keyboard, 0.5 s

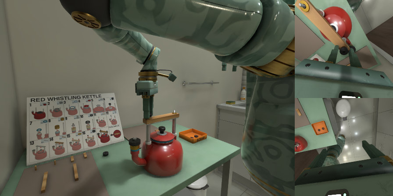R 499 -66 825, -2 100 2, 84 1 54, 110. L 4 123 479, 0 100 0, -31 0 -95, 33. Base. Camera 345, 0 13 99, 100 0 0

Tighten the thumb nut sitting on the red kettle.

L> s1 q60
